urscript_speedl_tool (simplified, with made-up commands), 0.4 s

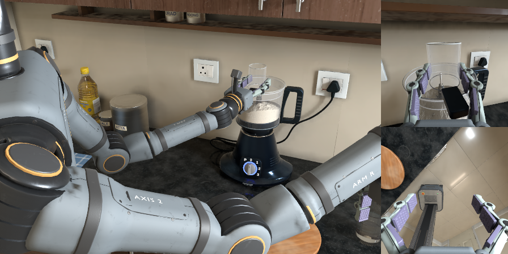R 339 510 527, 0 100 0, 32 0 -95, 106. L 205 433 1168, 60 -14 79, 80 0 -61, 55. Camera 801, -1 45 89, 100 3 0

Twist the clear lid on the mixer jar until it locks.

right: speedl(in_tool([0.000, -0.001, 0.000, 0.00, 0.00, 0.00]), a=5)
right: rq_move(0)
left: speedl(in_tool([0.000, -0.003, -0.003, -0.20, 0.01, -0.03]), a=5)
left: rq_move(145)
